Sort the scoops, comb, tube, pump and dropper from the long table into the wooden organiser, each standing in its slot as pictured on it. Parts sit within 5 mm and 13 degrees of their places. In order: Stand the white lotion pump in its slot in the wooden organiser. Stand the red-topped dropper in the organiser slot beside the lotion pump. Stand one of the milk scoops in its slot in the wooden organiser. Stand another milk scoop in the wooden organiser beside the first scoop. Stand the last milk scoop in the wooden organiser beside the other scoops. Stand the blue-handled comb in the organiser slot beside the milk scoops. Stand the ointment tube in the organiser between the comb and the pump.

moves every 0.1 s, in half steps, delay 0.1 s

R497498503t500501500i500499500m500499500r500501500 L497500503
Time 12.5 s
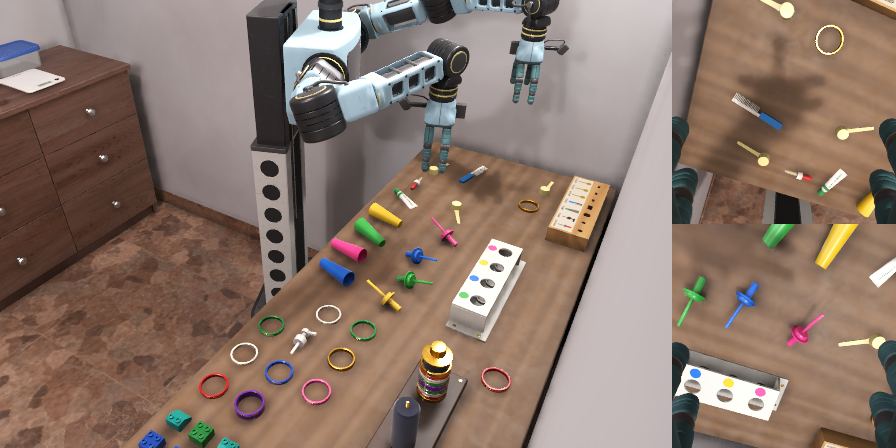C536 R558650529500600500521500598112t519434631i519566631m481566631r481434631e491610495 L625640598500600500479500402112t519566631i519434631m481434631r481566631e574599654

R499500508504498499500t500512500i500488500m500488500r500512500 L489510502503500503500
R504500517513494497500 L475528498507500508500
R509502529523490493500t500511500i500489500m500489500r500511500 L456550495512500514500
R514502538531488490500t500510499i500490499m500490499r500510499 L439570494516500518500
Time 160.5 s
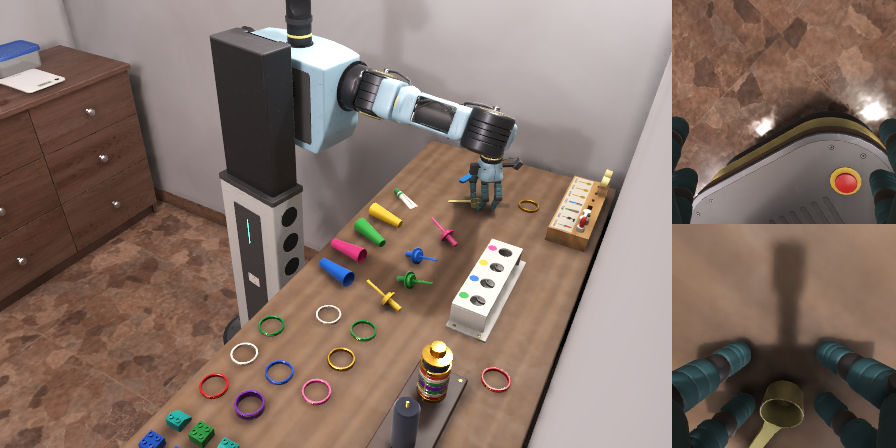C536 R606714574500600500513500401040t519472631i519528631m481527631r481473631e579627510 L448806649478597510595519524112t519566631i519434631m481434631r481566631e438684668

Rt500505500i500495500m500495500r500505500
hold
Rt500505500i500495500
Rt500505500i500495500m500495500r500505500
Rt500505500i500495500m500495500r500504500
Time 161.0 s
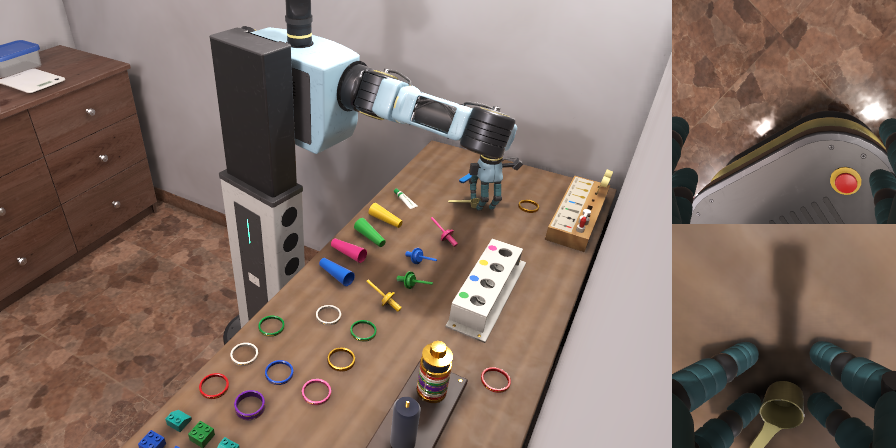C536 R606714574500600500513500401030t519477631i519523631m481523631r481477631e579627510 L448806649478597510595519524112t519566631i519434631m481434631r481566631e438684668

Ri500495500r500504500
Rt500503499i500495499m500496499r500504499
Rt500505498i500491497m500491497r500509497
Rt500505498i500492497r500509497
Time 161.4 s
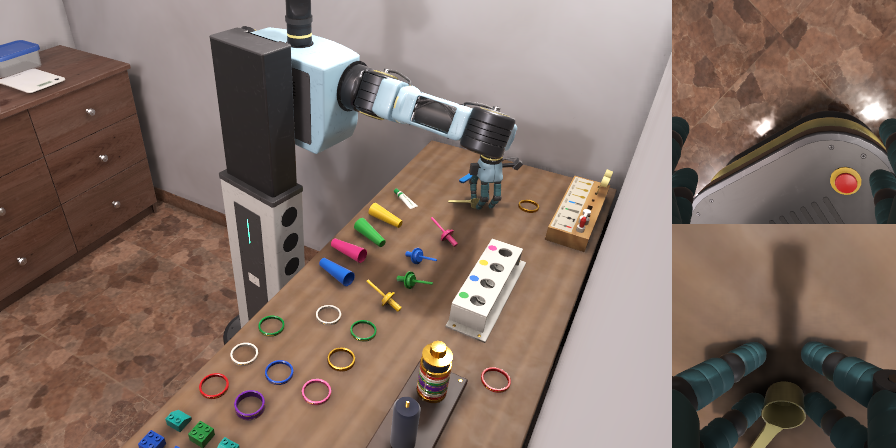C536 R606714574500600500513500401020t519482631i519518631m481520631r481480631e579627510 L448806649478597510595519524112t519566631i519434631m481434631r481566631e438684668

R498494501t500505498i500492497m500490497r500510497
R498488501t500503499
R497478500
R497470500t500495503i500508503m500499501r500501501
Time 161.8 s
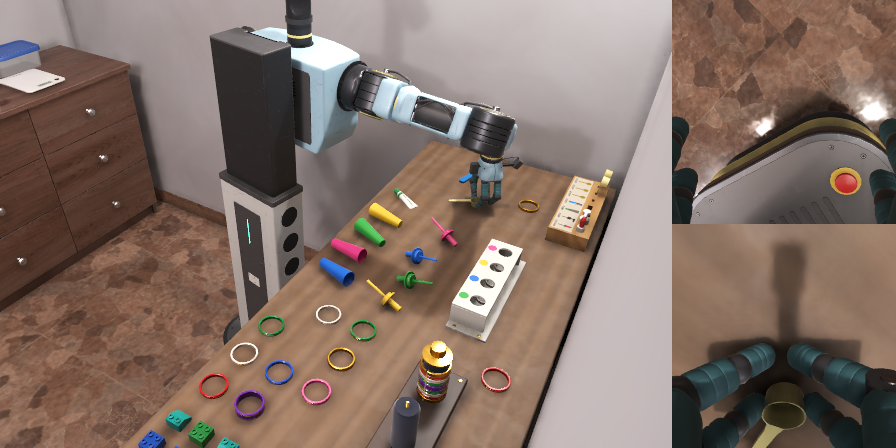C536 R606713574500600500513500401006t519487629i519510628m481519631r481481630e579627509 L448806649478597510595519524112t519566631i519434631m481434631r481566631e438684668

R497460500
R499454498t500495502m500498501r500502501
R499454498m500497500r500503500
R497460500
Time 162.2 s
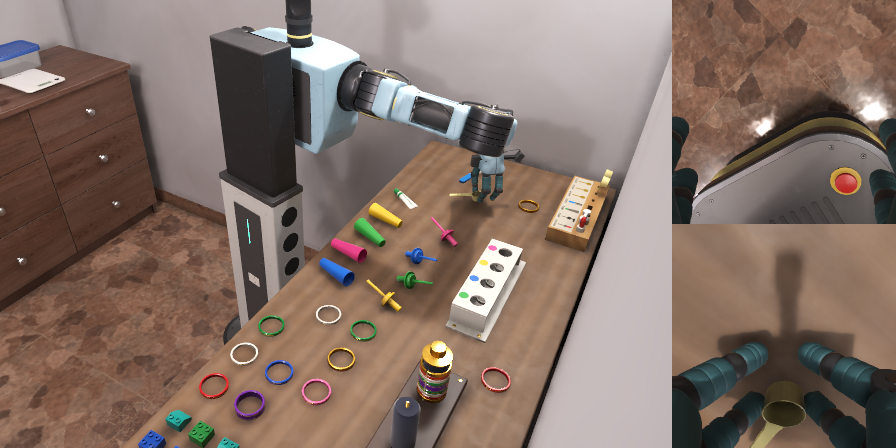C536 R606706574500600500513500401018t519482631i519517631m481520632r481480632e578626508 L448806649478597510595519524112t519566631i519434631m481434631r481566631e438684668

R497474500m500496499r500504499
hold
hold
Rm500495498r500505499
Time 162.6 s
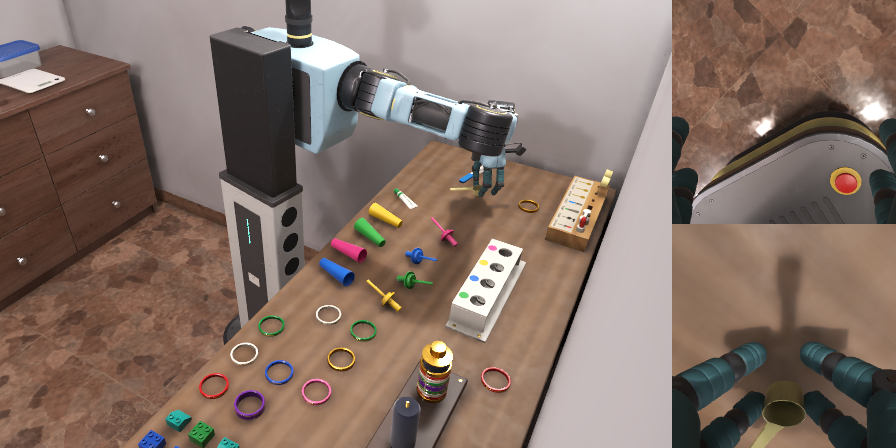C536 R606702574500600500513500401020t519482631i519518631m481520632r481480632e577625507 L448806649478597510595519524112t519566631i519434631m481434631r481566631e438684668

hold
Rm500495498r500505498
Rm500495498r500506498
R500494500m500494498
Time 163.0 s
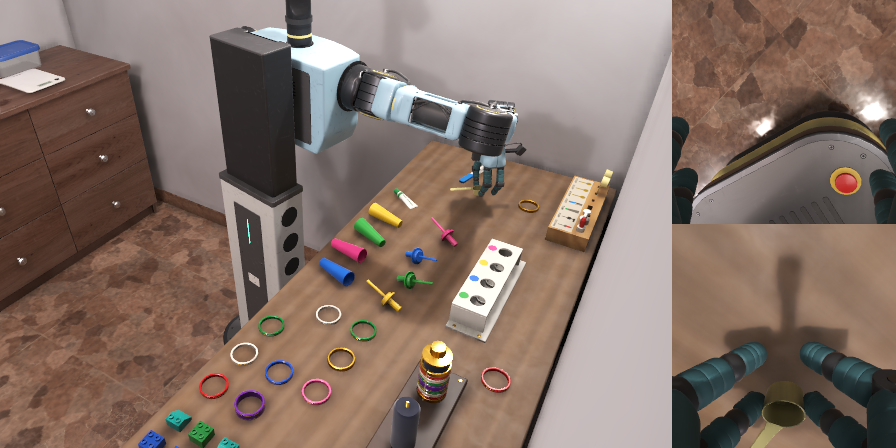C536 R606702574500600500513500401020t519482631i519518631m481519632r481480632e577625507 L448806649478597510595519524112t519566631i519434631m481434631r481566631e438684668

R504474499499500496500r500506498
R517454498495502491500
R537442497492504481500
R557440496487506472500m500493498r500506498
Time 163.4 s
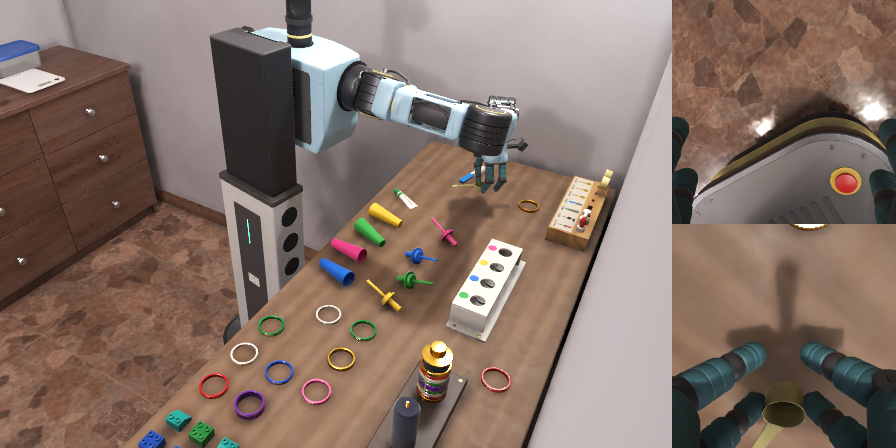C536 R607699574502600499512499401020t519482631i519518631m481519631r481481632e577625507 L448806649478597510595519524112t519566631i519434631m481434631r481566631e438684668

R574444494483506465500r500507498
R583448492480506459500
R586450492479508457500
R587454491478508456500m500492497r500507497
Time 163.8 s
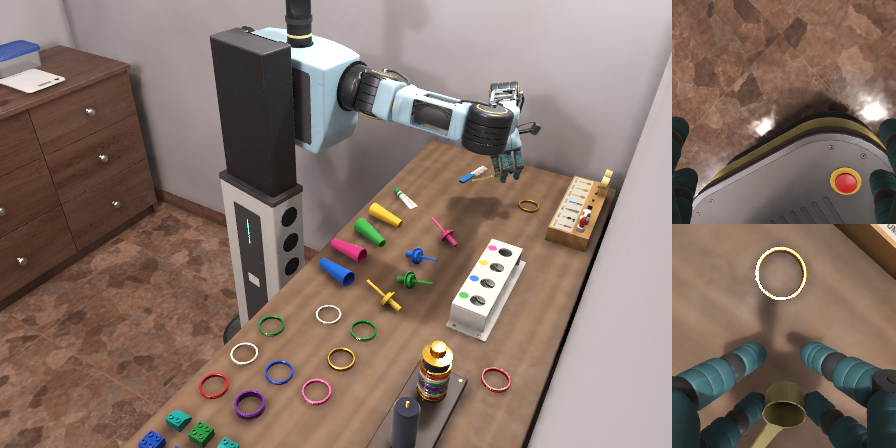C536 R620689573522597489508487401020t519482631i519518631m481519631r481481631e578625509 L448806649478597510595519524112t519566631i519434631m481434631r481566631e438684668

R587458491478508456500
R588462493479508454500r500508497
R588466493479506454500m500492498
R588470493479506454500
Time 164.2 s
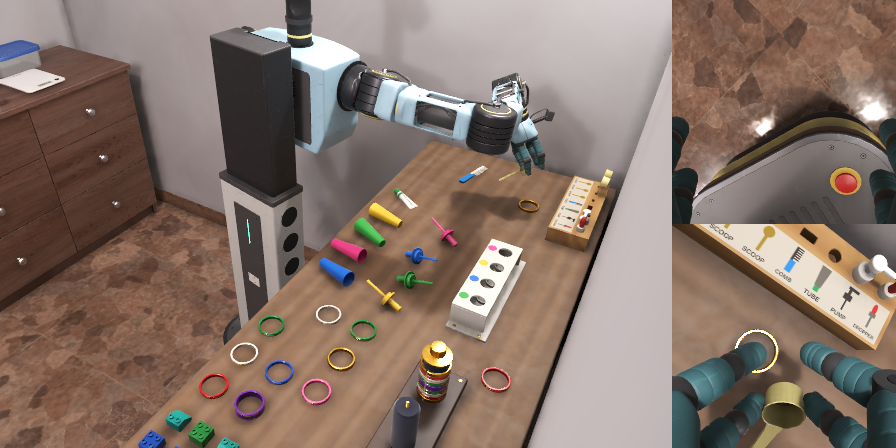C536 R633683571541589478500476403020t519482631i519518631m481519631r481481631e582627513 L448806649478597510595519524112t519566631i519434631m481434631r481566631e438684668

R587472491478506456500m500491498
R587474491478508456500r500509498
R588478493479508454500
R588482493479506454500e521518543
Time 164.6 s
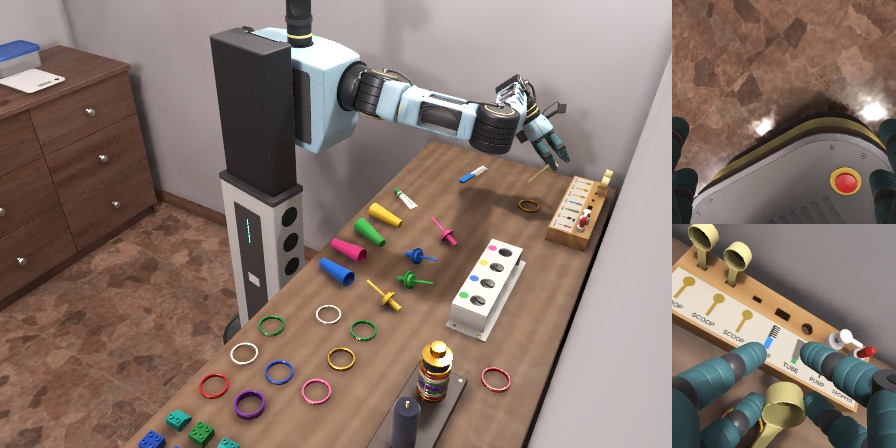C536 R650678570561571465487466407020t519482631i519518631m481519631r481481631e585630519 L448806649478597510595519524112t519566631i519434631m481434631r481566631e438684668

R588484493479506454500e519518544
R588486493478506456500m500490497r500510497e519516547
R588492493478506456500
R588496493479506457500
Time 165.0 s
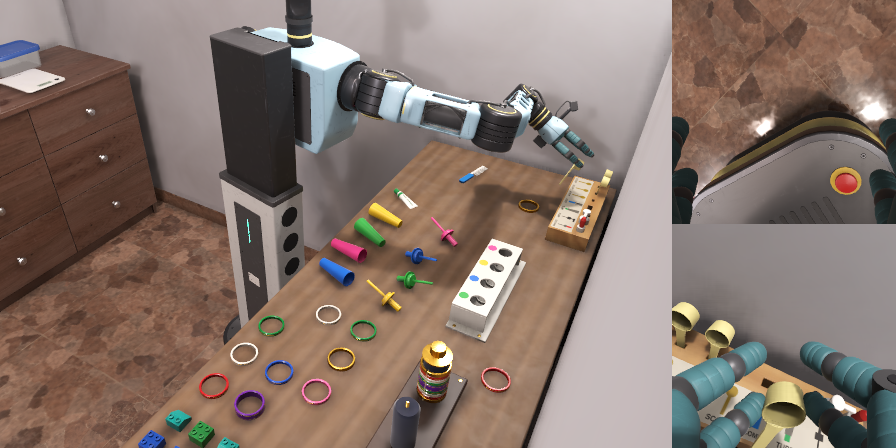C536 R666675568574550456474460412020t519482631i519518631m481519631r481481631e588633526 L448806649478597510595519524112t519566631i519434631m481434631r481566631e438684668

R584506494480504459500
R574516494483504462500
R549528495488502474500m500489496
R524532498r500511497e500540534
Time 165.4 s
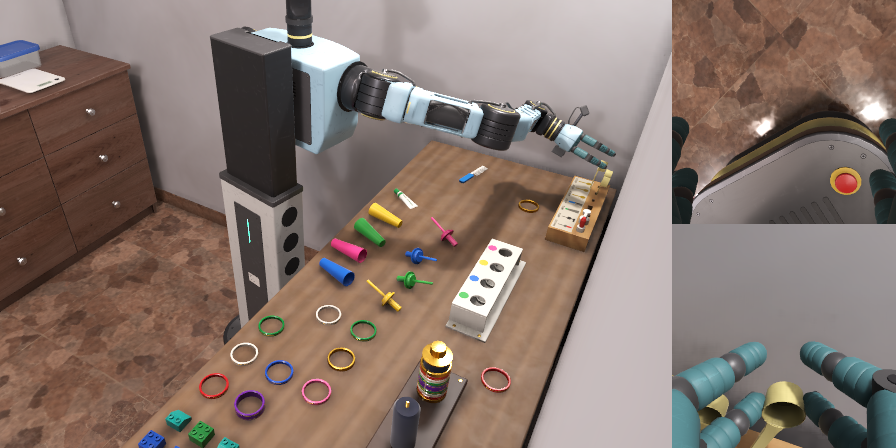C536 R680676567581528448462459417020t519482631i519518631m481519631r481481631e591637536 L448806649478597510595519524112t519566631i519434631m481434631r481566631e438684669

R507526499
hold
hold
Rr500512496
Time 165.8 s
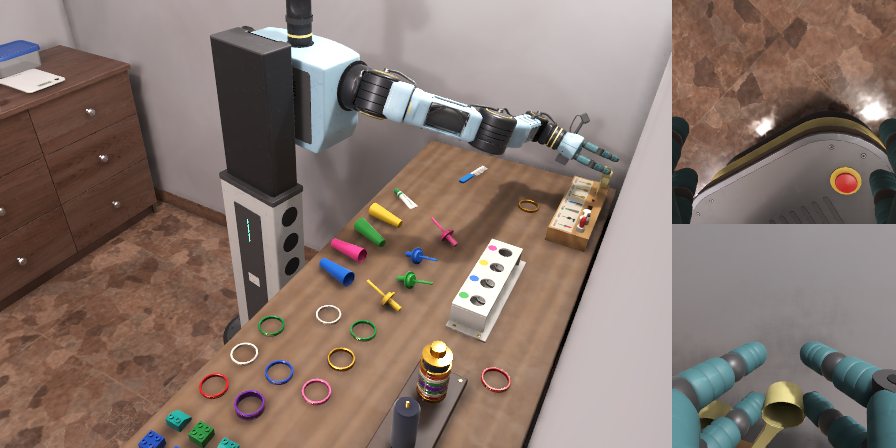C536 R682680567582524448460459418020t519482631i519518631m481518631r481481632e591642539 L448806649478597510595519524112t519566631i519434631m481434631r481566631e438684668

R497498500m500489496
R497498500499500498500
hold
hold
R496506498500504500500r500513496
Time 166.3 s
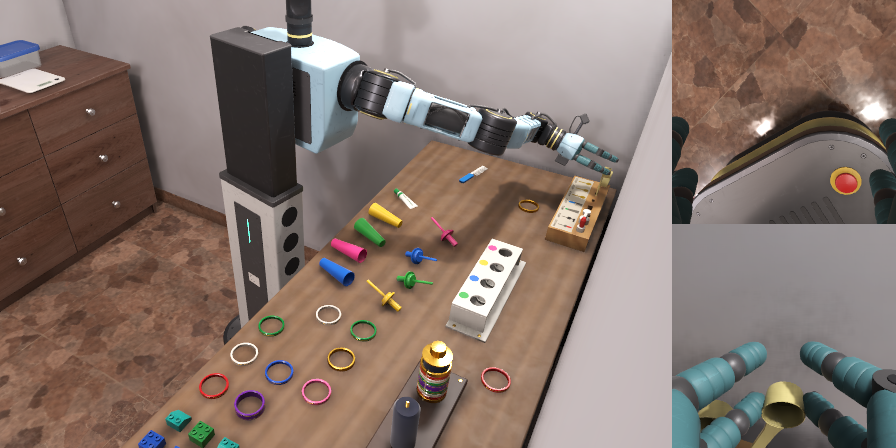C536 R682680567582524448460458418020t519482631i519518631m481518631r481481632e591642540 L448806649478597510595519524112t519566631i519434631m481434631r481566631e438684668

R495514497501506502500m500488496
R493518498501506502500r500513495e498518513
R496518498e496520511
R496516498r500513495e497520508
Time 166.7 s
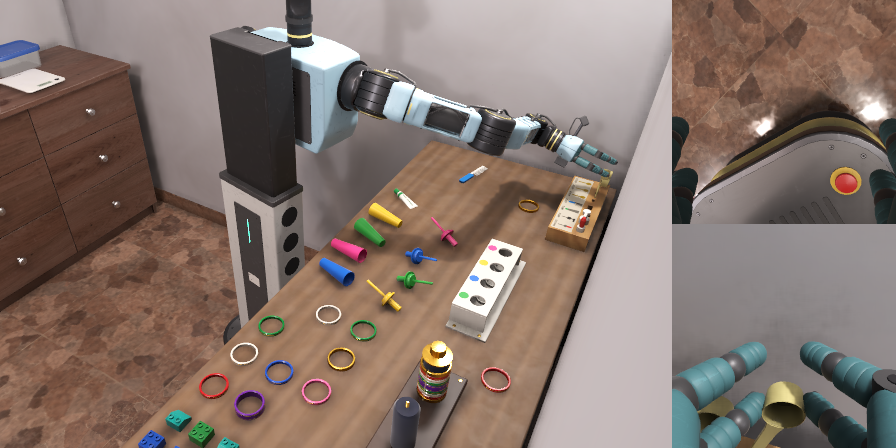C536 R682682567581524446458459419020t519482631i519518631m481519631r481481631e591643541 L448806649478597510595519524112t519566631i519434631m481434631r481566631e438684668

R496514498e498516507
R496510498e498512504
Rr500513495
R497500500m500487496
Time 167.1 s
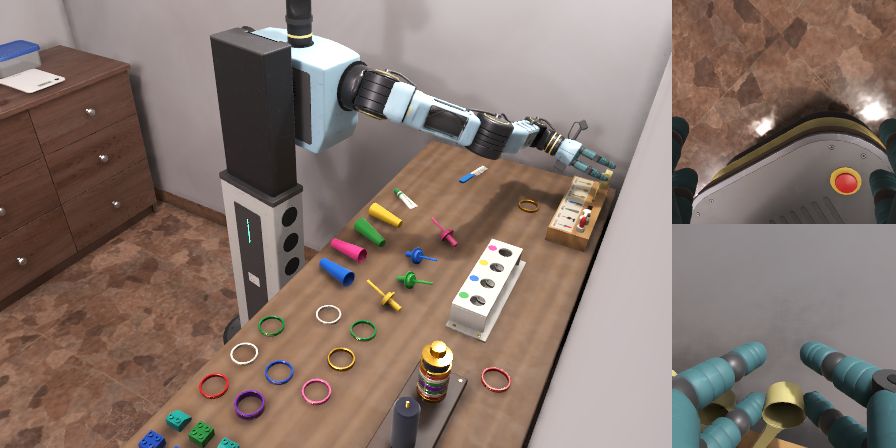C536 R681685567580524446458458419020t519482631i519518631m481519631r481482631e590646542 L448806649478597510595519524112t519566631i519434631m481434631r481566631e438684668

hold
hold
Rr500513495
Rm500486495
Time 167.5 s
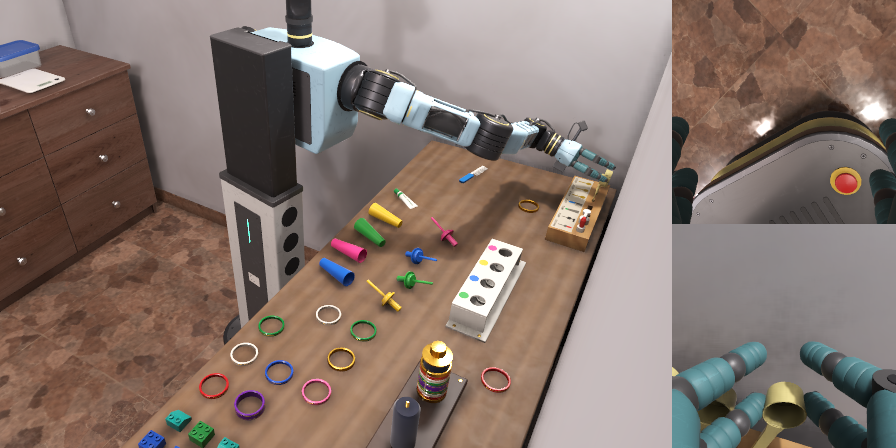C536 R681685566580524446458458419020t519482631i519518631m481519631r481482631e590646542 L448806649478597510595519524112t519566631i519434631m481434631r481566631e438684668

R498496501
hold
R497496503r500514496
R496496501
Rm500485495
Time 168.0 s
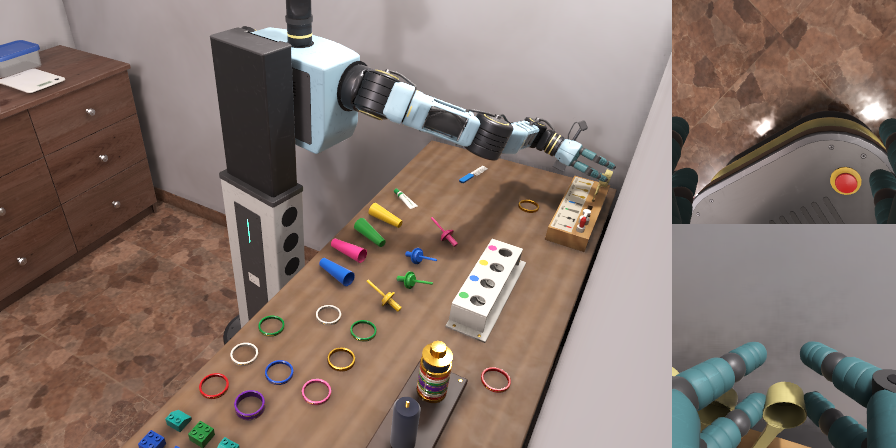C536 R681685567580524446458458419020t519482631i519518631m481519631r481482631e590646542 L448806649478597510595519524112t519566631i519434631m481434631r481566631e438684668

hold
Rm500485494r500514495
R499500498
R499508498
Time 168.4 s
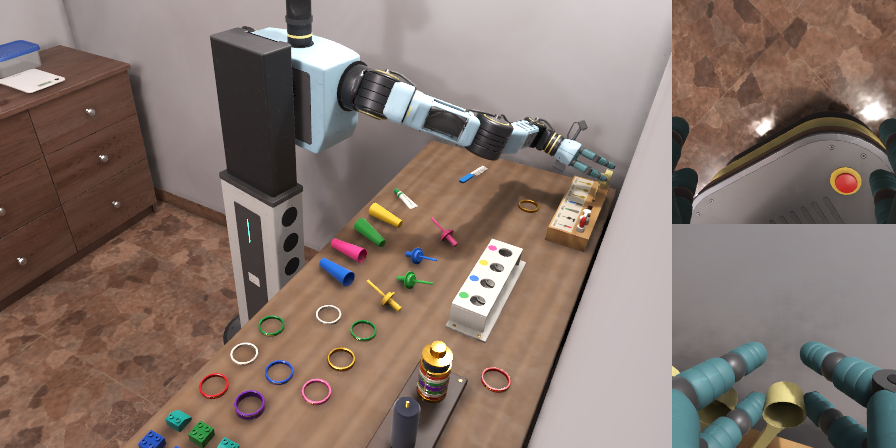C536 R681685567580524446458459419020t519482631i519518631m481519631r481482631e590646542 L448806649478597510595519524112t519566631i519434631m481434631r481566631e438684668

R499520498m500485494e496520511
R499530498e493528514
R496534498e490534513
R496530498
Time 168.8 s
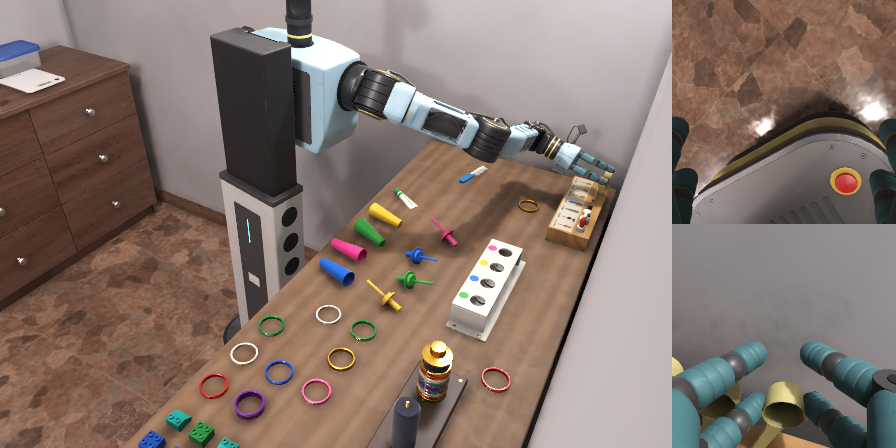C536 R682688567580524446458459419020t519482631i519518631m481519631r481482631e589648543 L448806649478597510595519524112t519566631i519434631m481434631r481566631e438684668

R496522498t500493500i500507500m500492496r500507496
R497512500i500508500m500494496r500505496
Rm500495496r500504496
Rt500497500m500496497r500504497
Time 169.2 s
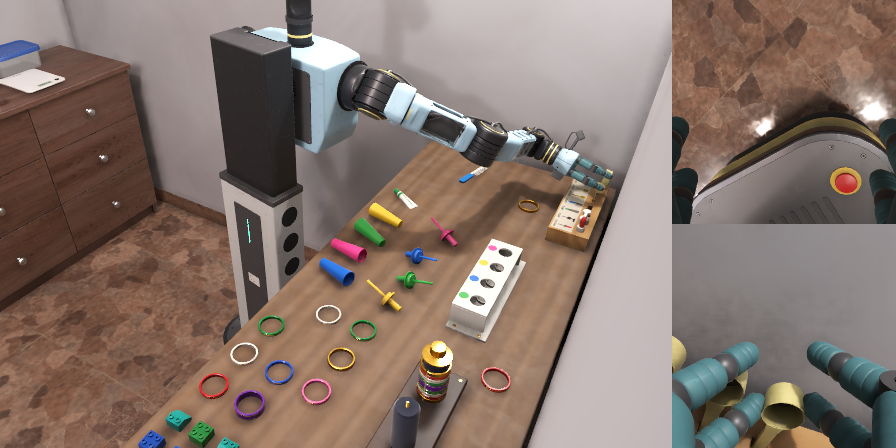C536 R681692567580524446458459419029t519477631i519522631m481519630r481481631e588652544 L448806649478597510595519524112t519566631i519434631m481434631r481566631e438684668

Rm500497498r500503498
R497498500m500499499r500502499
Rm500499500r500501499
Rm500501500r500499500
Rm500502501
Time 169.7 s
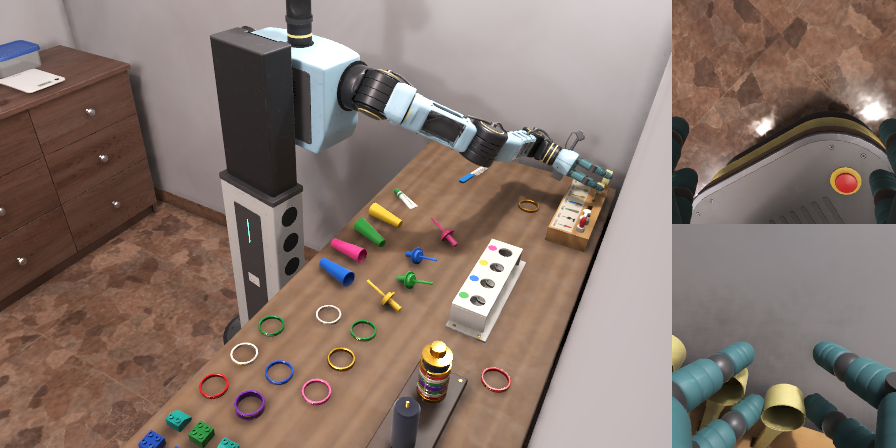C536 R681692567580524446458459419035t519474631i519525631m481520629r481480629e588652544 L448806649478597510595519524112t519566631i519434631m481434631r481566631e438684668

Rm500502501r500498501
Rm500503501r500497501
Rm500504501r500496502
Rm500504501
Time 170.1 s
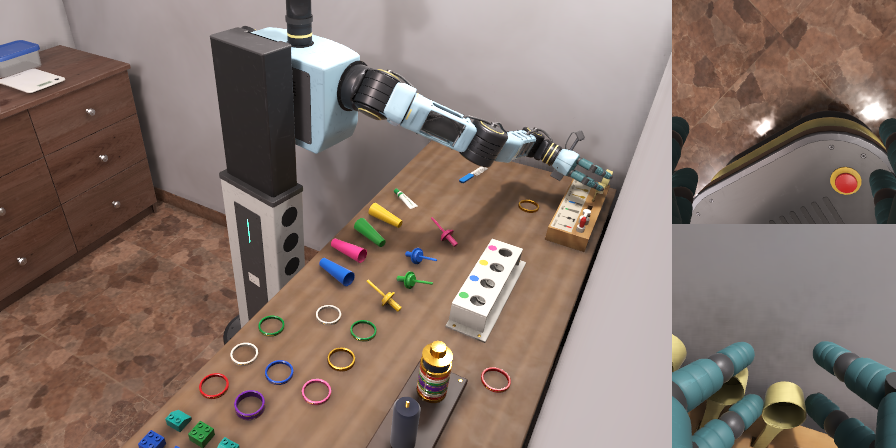C536 R681692567580524446458459419035t519474631i519526631m481522630r481478630e588652544 L448806649478597510595519524112t519566631i519434631m481434631r481566631e438684668

Rr500497501
hold
hold
hold
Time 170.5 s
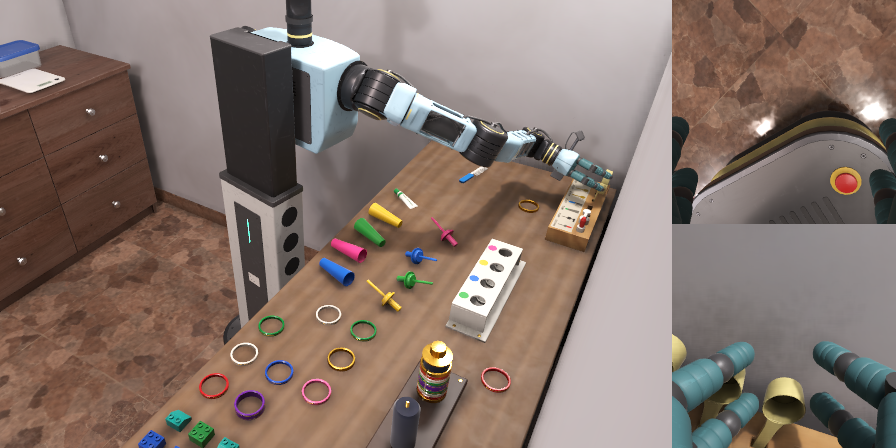C536 R681692567580524446458459419035t519474631i519526631m481525631r481475631e588652544 L448806649478597510595519524112t519566631i519434631m481434631r481566631e438684668

hold
R493496504
R487494509
R479492513
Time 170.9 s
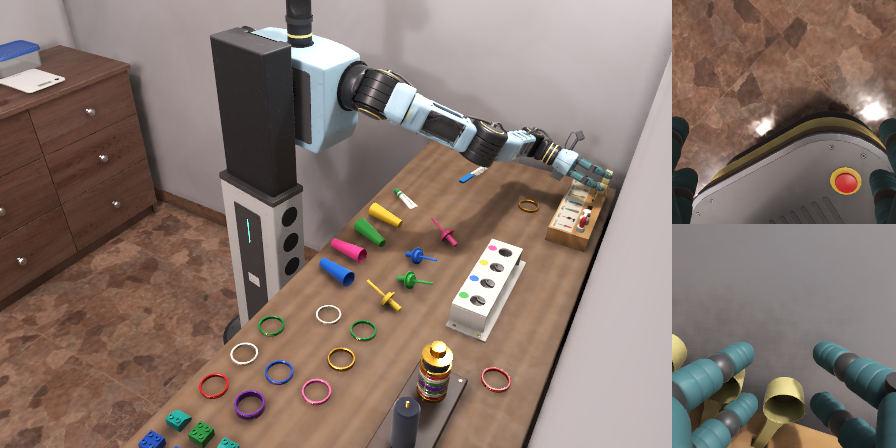C536 R681692567580524446458459419035t519474631i519526631m481525631r481474631e588652544 L448806649478597510595519524112t519566631i519434631m481434631r481566631e438684668

R472488516
R464484523500500503500
R458480531502496506500
R458482537503492513500
